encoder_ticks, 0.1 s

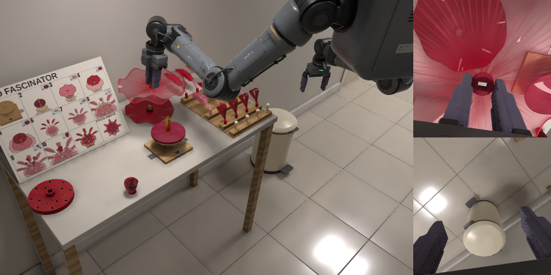R joints 16 -4 -14 73 3 -90 12, 509 -125 821, 0 0 -100, 0 100 0, 94. L joints 13 34 13 80 58 -114 42, 400 627 977, -7 12 -99, -86 -51 0, 27. Torso joints 539. Base. Camera -804 737 1703, 75 -21 -63, -23 -97 5
2225,2001,1887,2884,2083,1029,2181,94,2192,2431,2197,2959,2708,745,2523,27,539,0,0,2048

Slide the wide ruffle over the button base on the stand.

2225,2002,1886,2884,2083,1029,2181,94,2077,2351,2370,3134,2446,736,2680,23,539,0,0,2048
